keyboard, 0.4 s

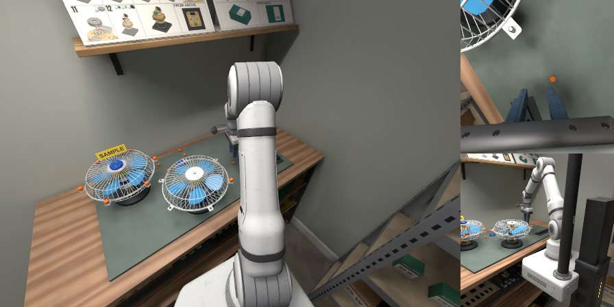R 14 571 639, 0 100 -1, -34 1 94, 30. Base. Camera 707, 0 67 74, 100 0 0

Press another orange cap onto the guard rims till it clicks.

> d2 f52 w35 q4
